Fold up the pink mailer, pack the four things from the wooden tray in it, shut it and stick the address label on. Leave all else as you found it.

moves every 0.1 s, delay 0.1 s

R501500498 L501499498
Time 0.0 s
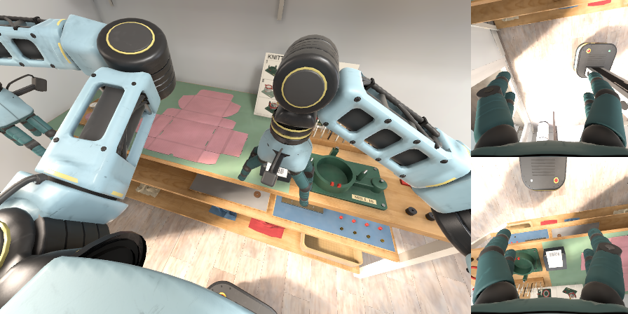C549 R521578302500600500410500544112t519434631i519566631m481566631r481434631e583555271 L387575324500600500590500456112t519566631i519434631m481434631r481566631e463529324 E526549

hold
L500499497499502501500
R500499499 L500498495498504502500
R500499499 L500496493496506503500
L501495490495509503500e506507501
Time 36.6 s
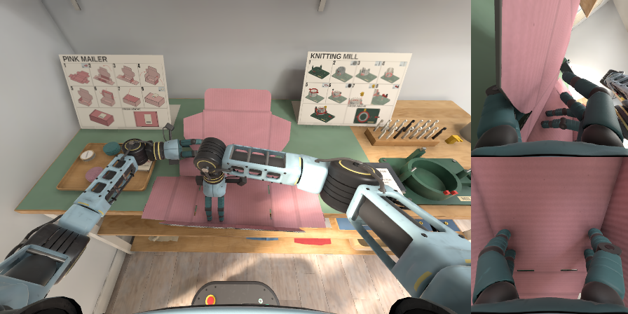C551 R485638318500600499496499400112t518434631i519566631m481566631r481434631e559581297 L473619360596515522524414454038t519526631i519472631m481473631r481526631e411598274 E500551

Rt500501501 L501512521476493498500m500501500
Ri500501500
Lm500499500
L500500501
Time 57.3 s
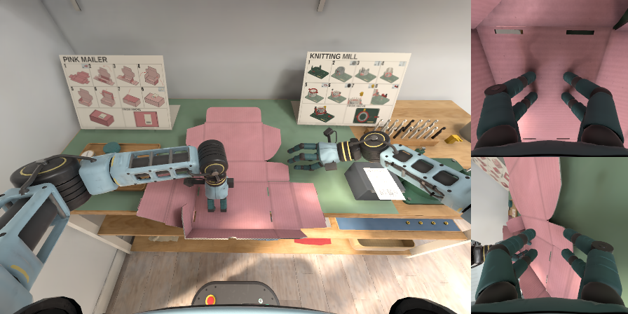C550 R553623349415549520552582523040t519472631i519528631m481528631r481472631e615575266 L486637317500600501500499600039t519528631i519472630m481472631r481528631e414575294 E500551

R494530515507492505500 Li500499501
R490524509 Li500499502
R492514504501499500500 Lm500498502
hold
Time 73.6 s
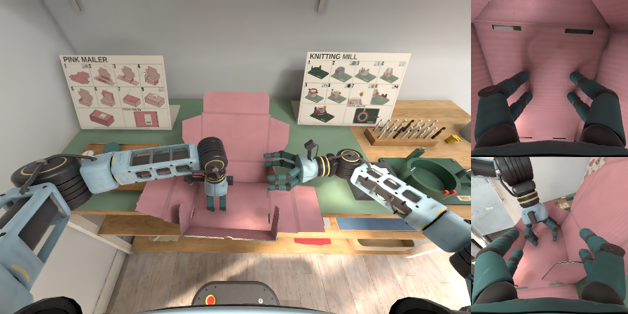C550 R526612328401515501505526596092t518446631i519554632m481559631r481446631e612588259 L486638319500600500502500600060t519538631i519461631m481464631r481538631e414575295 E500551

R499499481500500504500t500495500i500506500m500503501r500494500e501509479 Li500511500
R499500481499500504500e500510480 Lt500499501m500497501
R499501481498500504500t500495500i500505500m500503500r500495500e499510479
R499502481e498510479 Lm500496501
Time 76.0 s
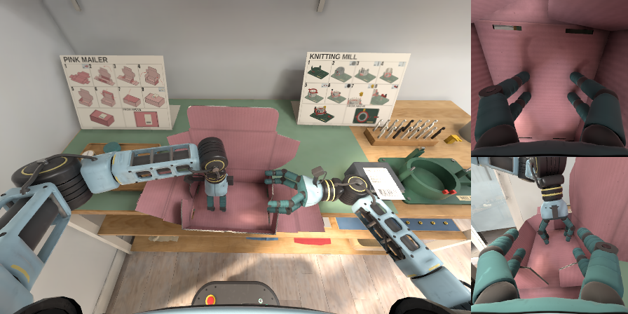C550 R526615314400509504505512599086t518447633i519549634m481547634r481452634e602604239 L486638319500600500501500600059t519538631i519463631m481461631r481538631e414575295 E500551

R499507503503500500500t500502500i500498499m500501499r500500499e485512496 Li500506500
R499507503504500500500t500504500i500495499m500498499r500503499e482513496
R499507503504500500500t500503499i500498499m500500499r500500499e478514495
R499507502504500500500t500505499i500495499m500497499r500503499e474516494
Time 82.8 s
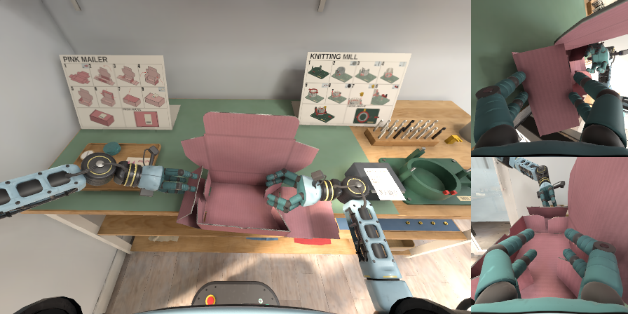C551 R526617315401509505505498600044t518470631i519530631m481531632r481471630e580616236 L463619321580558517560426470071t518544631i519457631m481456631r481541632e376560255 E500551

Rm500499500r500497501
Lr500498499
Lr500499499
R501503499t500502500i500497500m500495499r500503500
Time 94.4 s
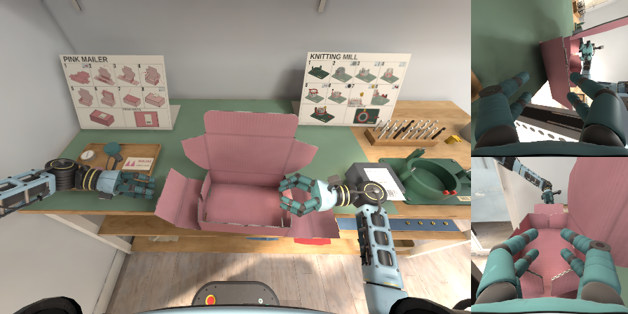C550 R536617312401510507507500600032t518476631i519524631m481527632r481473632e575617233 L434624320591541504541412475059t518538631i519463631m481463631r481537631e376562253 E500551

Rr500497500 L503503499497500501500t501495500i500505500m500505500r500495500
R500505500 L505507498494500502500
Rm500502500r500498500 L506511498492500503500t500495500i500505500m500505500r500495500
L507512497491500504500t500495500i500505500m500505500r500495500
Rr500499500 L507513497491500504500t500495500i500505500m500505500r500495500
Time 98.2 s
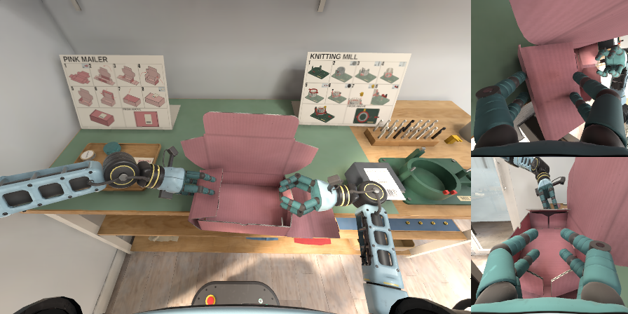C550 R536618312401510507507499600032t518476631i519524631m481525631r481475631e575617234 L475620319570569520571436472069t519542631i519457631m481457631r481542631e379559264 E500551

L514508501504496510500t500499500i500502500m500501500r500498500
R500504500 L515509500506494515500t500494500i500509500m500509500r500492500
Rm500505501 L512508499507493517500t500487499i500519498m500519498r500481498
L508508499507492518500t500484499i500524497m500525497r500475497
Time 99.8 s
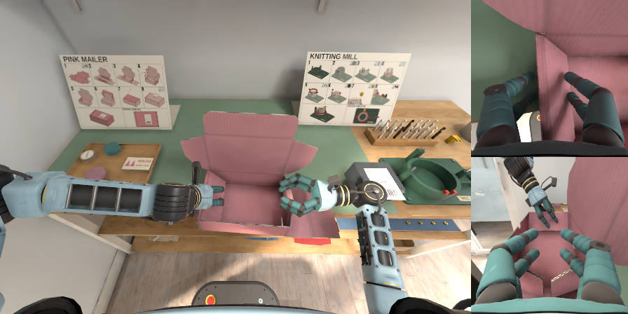C550 R536618312401510507507499600032t518476631i519524631m481525631r481475631e575617234 L479630318519582554598487485038t519528631i519473630m481473630r481535631e394568283 E500551

L496507500507500501500t500494499i500506499m500506499r500489498e499504498
Rm500503501 L495505500505498503500t500494499i500507498m500507498r500489498e504503502
L495504499503495506500t500494499i500508498m500508498r500488498
L495503500502493509500t500494499i500509498m500508498r500488498
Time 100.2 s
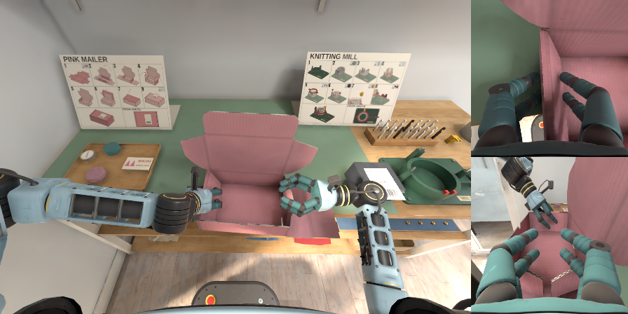C550 R536618312401510507507499600032t518476631i519524631m481525631r481475631e575617234 L477632318516579560599490486024t519521629i519481629m481480629r481527630e395569284 E500551

L496503500501493509500t500494499i500508498m500508498r500487497
Rm500502500 L496503500500495507500t500493499i500508498m500508498r500486497
Rr500498500 Lt500493499i500509498m500508498r500485497
Lt500492498i500510497m500509497r500483496
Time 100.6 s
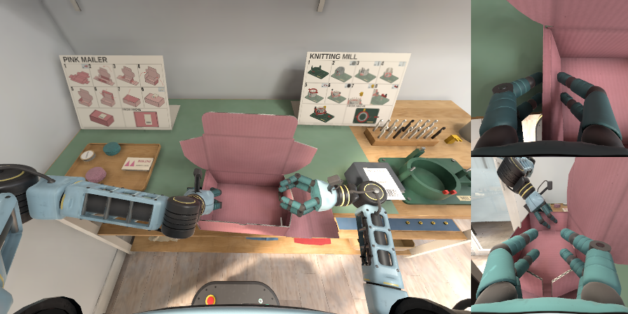C550 R536618312401510507507499600032t518476631i519524631m481525631r481475631e574617234 L476632318505579561600499493016t519517629i519485628m481485628r481524630e399571287 E500551

L497503500t500492497i500511496m500510496r500483495
Lt500491497i500512495m500512496r500482495
Li500514494m500513495r500481494
L498502500t500490496i500515493m500514494r500480493
Li500516493m500515493r500478493
L498501500t500489496i500517492m500516493r500477492
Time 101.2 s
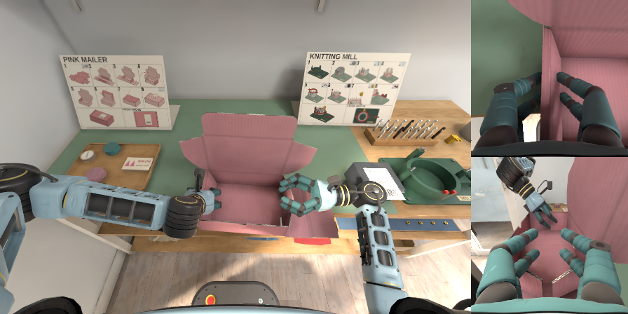C550 R536618312401510507507499600032t518476631i519524631m481525631r481475631e574617234 L476632318505579561600499493014t519516629i519486629m481486629r481523630e399571287 E500551

L497500500t500488495i500518491m500518491r500476491
Rr500499501 L497499500t500487495i500520490m500519491r500475491
L498498501
L498497501t500486494i500522489m500521489r500473489
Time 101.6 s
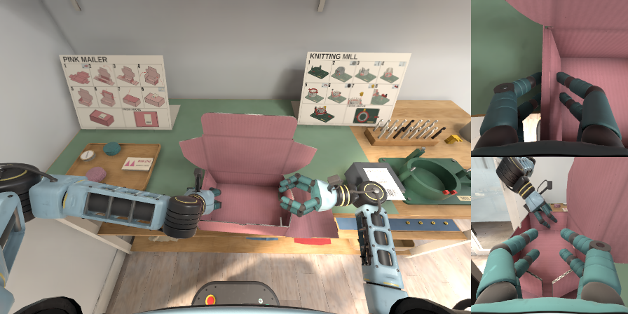C550 R536618312401510507507500600032t518476631i519524631m481524631r481475631e575617233 L476632318505579561600499493014t519516629i519486629m481486629r481522630e399570287 E500551

hold
Lt500485493i500523487m500523488r500473488
Li500523487m500523488
Lt499486494i500523487m500523487r500478490
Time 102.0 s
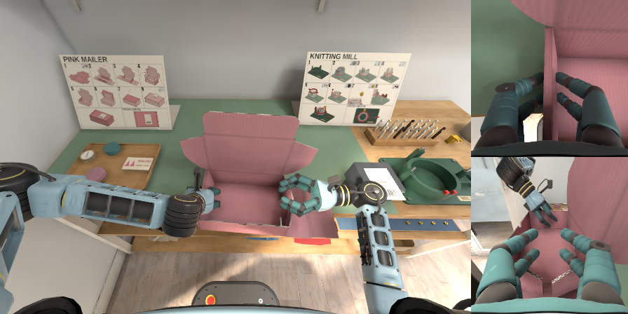C550 R536618312401510507507500600032t518476631i519524631m481524631r481476632e575617233 L476631318504579561600500493005t519512627i519491627m481490627r481513627e399570287 E500551

Rr500498500 L501499499i500519490m500519490r500483492
Rm500503501 Lt500488496i500517491m500517491r500484493
Lm500517492
Lm500517491
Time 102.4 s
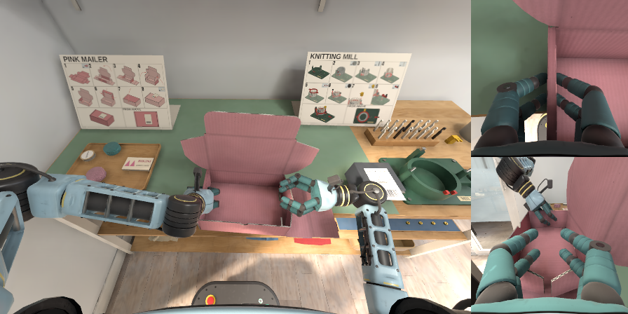C550 R536618312401510507507500600032t518476631i519524631m481524631r481476631e575617233 L476631318504579561600500493004t519511628i519491627m481491627r481511627e399570287 E500551

Rr500497500 Li500518491m500518491
Lt500487495i500520489m500520489r500482491
Lt500485493i500523486m500523486r500479488
Rr500497500 Lt500483491i500526483m500526483r500475485
R497504501499499502500 L499500500t500482491i500528482m500528482r500474484
R494503505499498502500 L495500501500498500500
R490503508499497501500m500504500r500497500 L491500501500497500500
R488504511499496501500 L488500502500496500500
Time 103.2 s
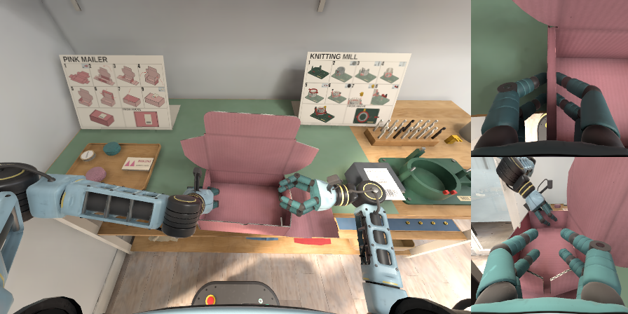C550 R535618313401509506506500600032t518476631i519524631m481523631r481475631e574618236 L475631318504579561600500494003t519511628i519492627m481491627r481511627e398570286 E500551

R488504511499496501500 L487500502500495500500
R488504511499495501500 L487500502500495500500
R490504509m500505501 L490500501500496500500
R493504506 L493500501
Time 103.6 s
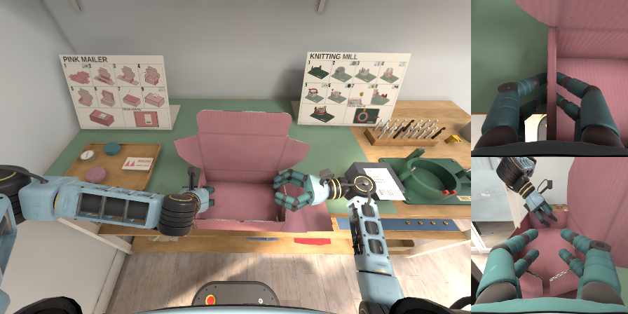C550 R531618316400509501501500600032t518476631i519524631m481523631r481475631e574617241 L471631319500579561600500499003t519511628i519492627m481491627r481511627e396569284 E500551

Rm500506501
Rr500499501 L499500500
hold
Rr500500501 Li500527482m500527482r500474483
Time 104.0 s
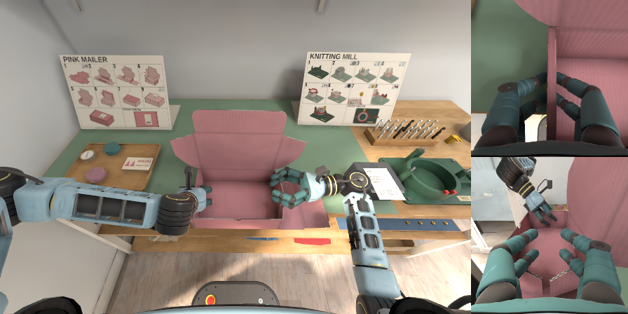C550 R530618317400510500500499600032t518476631i519524631m481524631r481474631e574617242 L469631319500579562600500500003t519511628i519492627m481491627r481511627e396569284 E500551

hold
hold
hold
R499504500499499501500 L499505500t499486494i500521488m500521488r500479488
Rm500506501r500501500 L499511500t499490496i500516492m500516492r500484492
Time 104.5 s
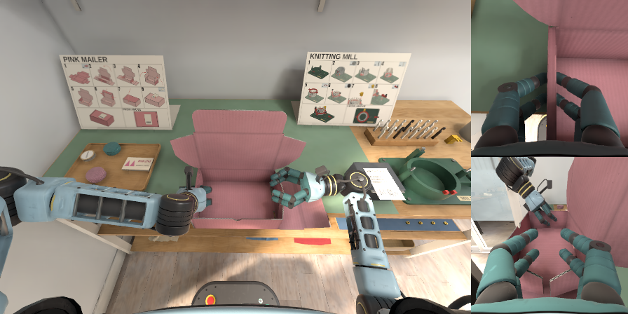C550 R530618317400510500500499600032t518476631i519524631m481524631r481475632e574617242 L469632319500579562600500500003t519511628i519492628m481491627r481511627e396569284 E500551

L499515500t500492497i500513494m500512494r500488494
R499504501r500501499 L499516499t500494498i500510495m500510495r500490495
L499517500t500494498i500508496m500508496r500493497
Lt500495498i500507497m500507497r500495498
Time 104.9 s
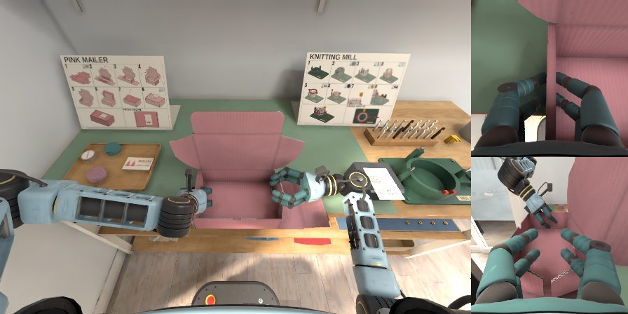C550 R530618317400510500500499600032t518476631i519524631m481526632r481476631e574617243 L469634320500578562600500500004t519512629i519491628m481491628r481511627e396571284 E500551

Rm500503500r500499500 L499510501499501500500t500496499i500506498m500506498r500496499
L499508501i500505498m500505498r500496499
Rr500498500 Lt500497499r500497499
Rm500503500 Li500505498m500504498
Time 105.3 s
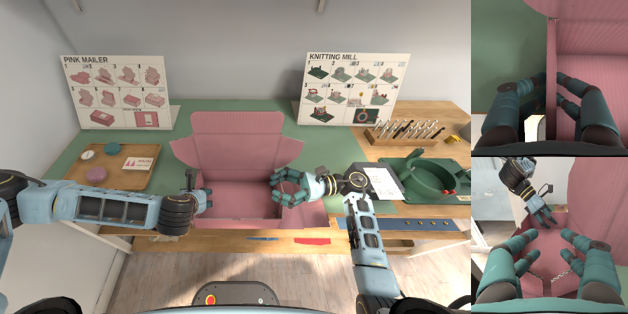C550 R530618317400510500500499600032t518476631i519524631m481525631r481476631e574617243 L469635319500580560600500500005t519512629i519490628m481490628r481512628e396570284 E500551

Rm500503500 Lm500504499
Rr500498501 Li500504498r500497499
Rm500503500
hold
R500500501498500501500
R502492500496501501500
R512486495489506503500t500505500i500496500m500497500r500505500
R528483488478513505500e503500473
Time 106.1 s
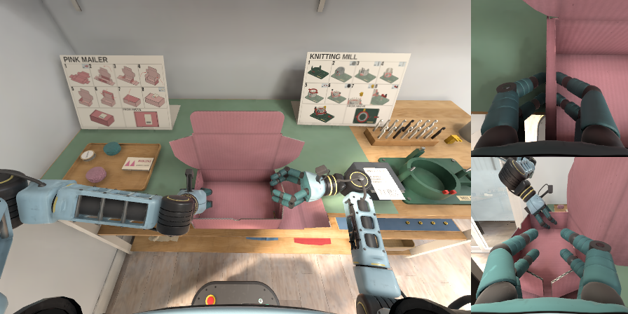C550 R530616317400510500501502600032t518476631i519524631m481527631r481475631e574617241 L469635319501580560600500500006t519512629i519490628m481490628r481512628e395570283 E500551

R543487480467519507500t500505500i500496500r500506500e503499457
R551494473459523509500t500503500i500496500m500496500r500504500 Li500504499
R552506468455526510500m500496500
R548519464454527510500m500496501
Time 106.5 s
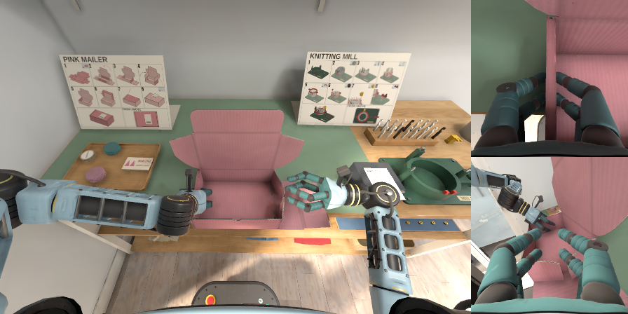C550 R545612310402506521521540589022t518481631i519519631m481522631r481481631e576616224 L469634319501580560600500500006t519512629i519490628m481490628r481512628e395570283 E500551

R544530462453527510500t500504499i500496499m500496499r500506498
R541537460453527510500t500500499i500500501m500498500r500501500e487479443
R540540460453527509500t500499500e486477449
R539541460453527509500i500501501
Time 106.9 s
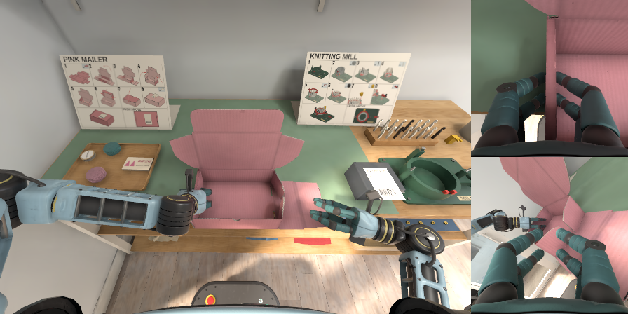C550 R560622298412515546537582544018t518483630i519517631m481518631r481484631e572609204 L469635319501580560600500499006t519512629i519490628m481490628r481512628e395570284 E500551

R534546466463524511500i500501500m500501500r500498500
R524554478482521514500 Lr500498499
R513559491498517515500t500499500
R503557501507514514500i500501500r500499500
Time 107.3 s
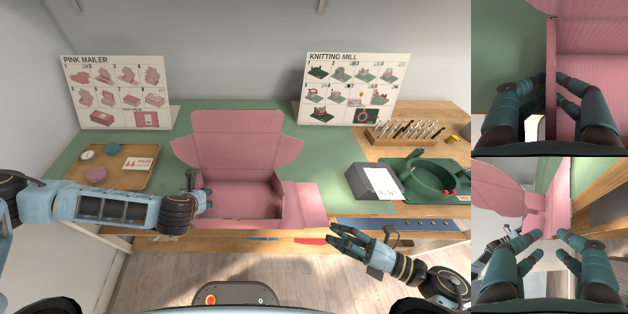C550 R572639288425522562530596502021t518482631i519518631m481519631r481482631e567607198 L469635319501580560600500500006t519512629i519490628m481490628r481512628e395570284 E500551

R494543512507511510500
R485524523504507505500
R483504525499503503500t500496500i500504500m500504500r500496500
R488490519495501505500
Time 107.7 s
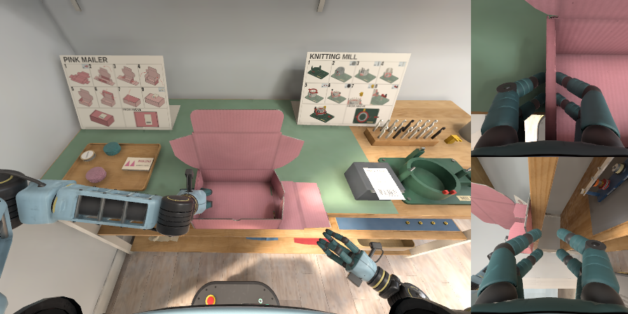C550 R570652293431508571518598506022t518481631i519519631m481519631r481481631e562611204 L469635319501580560600500499006t519512629i519490628m481490628r481512628e395570284 E500551

R494476510492500505500t500494500i500507500m500507500r500493500e496498495
R496465505490499503500t500495500i500505500
R494458503490496498500t500492500i500506500m500506500r500493500
R491455504491491493500t500493500
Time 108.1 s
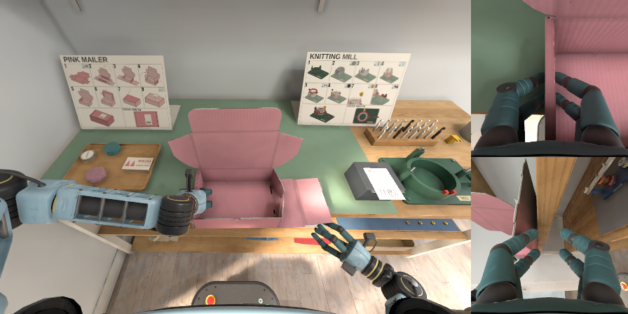C550 R567643296430512570514599497034t518475631i519525631m481525631r481475631e562609201 L469635319500580560600500500006t519511629i519489628m481490628r481512628e395570284 E500551

R487455506493483489500t500490500i500506500m500506500r500494500 L500506502
R483457509495473486500t500492500
R478460512496466485500t500491500i500506500m500506500r500495500
R473464513497462485500 Li500506498
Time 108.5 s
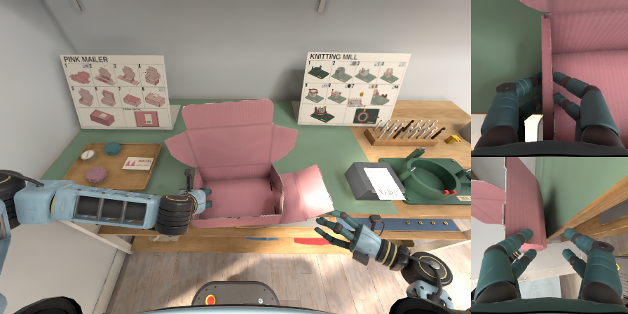C550 R563628298419528552529596493048t519467631i519531631m481531631r481469631e577608203 L469635319501580560600499499006t519511628i519489629m481491628r481513628e395570283 E500551

R467468513498464486500t500493500i500504500m500504500r500496500e553503553 Lm500503499
R461473511499469487500t500493500e539502553 Lr500496499
R460479507499477489500e525501544
R464485504500485492500e513501531
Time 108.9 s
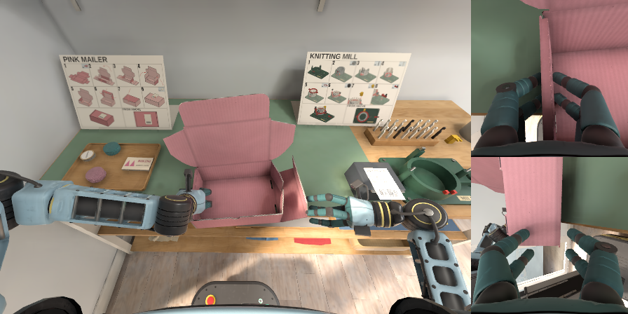C550 R550618301411543515544589506058t519461631i519535631m481535631r481465631e592608220 L469635319501580560600499499006t519511628i519489629m481491628r481513628e395570283 E500551

R479494503501492496500i500498499m500498500r500502500
R500502503502497500500t500507500i500490499m500490500r500510499 Lm500504498
R518508503503499502500t500508500 Lr500498499
R528511503503500503500t500509500m500492499 Lr500497499
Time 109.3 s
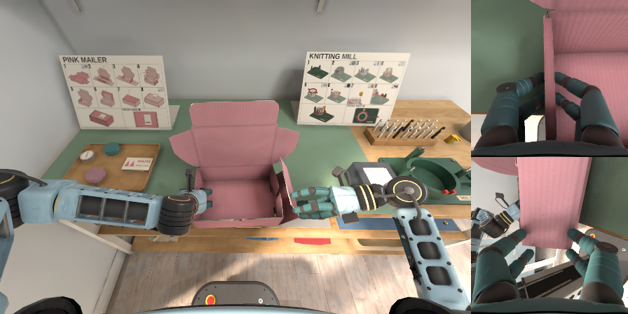C550 R545616302412547506548587512053t519461631i519531631m481532631r481469631e594608224 L469635319500580560600500500006t519511628i519489629m481490628r481513628e396571284 E500551

R530513505503500503500t500509499i500495499m500494499r500505499 Lm500503499
R528516508502500503500t500499501i500509501m500508501r500491501
R524518512502499504500t500497501i500510501m500509501
R523519514502499504500t500494501r500489501
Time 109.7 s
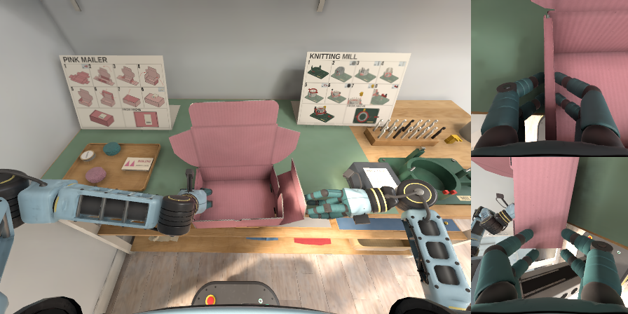C550 R555621304410543507544589515045t519468631i519528631m481529631r481471631e595608226 L469635319500580560600500500006t519511629i519489629m481491628r481513628e395571284 E500551

R518516519t500496500i500506500m500505500r500492500
R511511525502500501500t500497500m500503500r500495500 Lt500499500
R500502525502501500500t500497500i500503500m500503500r500495500 Li500507497
R489493518502501499500t500499500 Li500508497m500504498
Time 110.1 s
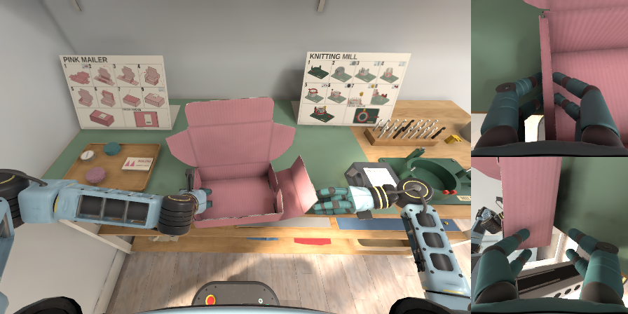C550 R561626311408540507540590517057t519462631i519536631m481536631r481461631e596608233 L469635319499580560600500501007t519510628i519488629m481490628r481513628e396571284 E500551

R481487509502501498500m500502500
R476484503502501497500i500501500r500499500e493504500 Lm500502499
R475483501502501498500
R474483501502501498500r500501500
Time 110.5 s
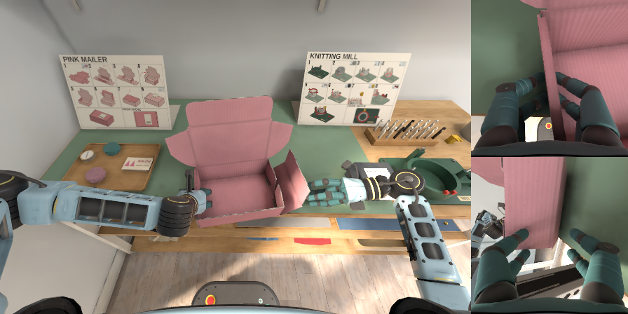C550 R555621314409542508543589519060t519462631i519537631m481538631r481460631e595609234 L469635319500579561600499500006t519511629i519488629m481492627r481514628e395571283 E500551

R476486503503501498500
R477490506504501497500 Lm500501500
R479493509505502496500
R479495511506502495500r500499500 Li500507497m500502499
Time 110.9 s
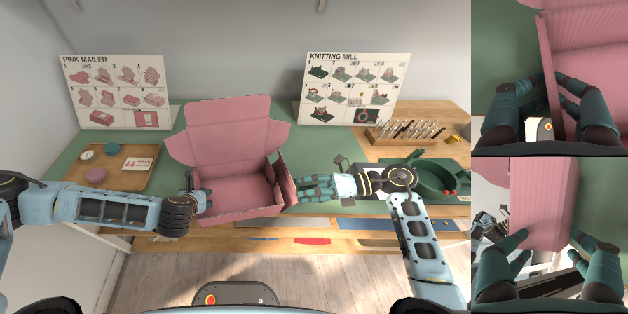C551 R547617315411544511545586522060t519462631i519538631m481538631r481462631e593610235 L469635319500579561600499501007t519510629i519487629m481492628r481514628e395571283 E500551

R479498510506503493500t500494500i500507500m500506500r500492500 L500504498500501501500
R477501508505503491500r500492500 L500504498i500508497
R476504506505504490500r500492500
R474505506504505489500m500503500r500495500
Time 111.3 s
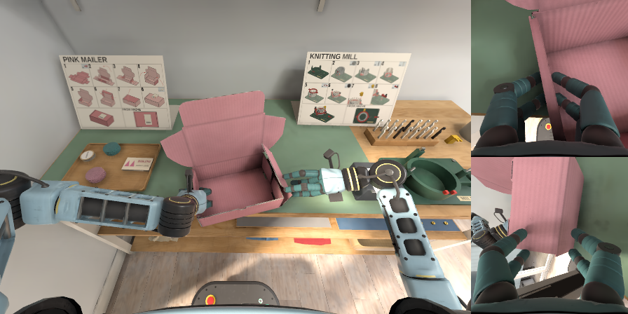C551 R540617319415551516553580526070t519457631i519543631m481542631r481456631e593610237 L469635320499579561600500502010t519510629i519484629m481491628r481514628e396571283 E500551

R478505505503504491500i500501500r500497500
R486503503502503494500
Rr500502501
R498501501r500504501
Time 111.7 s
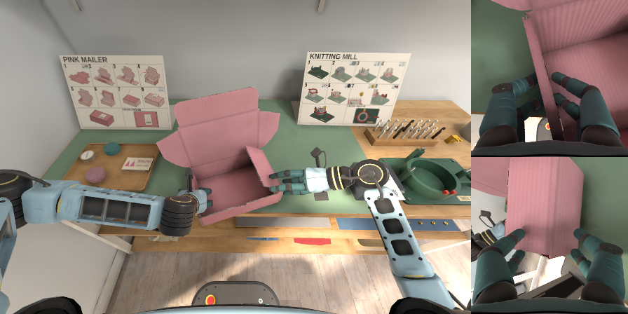C550 R534618320421558521562574528072t519456631i519544631m481544631r481450630e592611238 L469635320498579561600500503012t519510629i519482630m481491628r481514628e396571284 E500551

Rr500505501
Rr500506501
hold
Rr500506501
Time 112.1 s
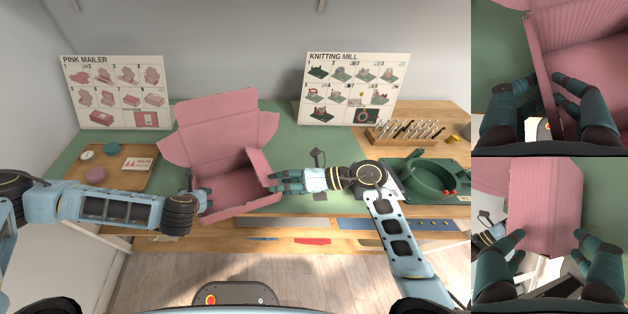C550 R534618320421558521562574528072t519456631i519544631m481544631r481452631e592611238 L469635320497579561600501503012t519510629i519482630m481491628r481514628e397571284 E500551

Rr500507501
Rr500507500
hold
Rr500506500
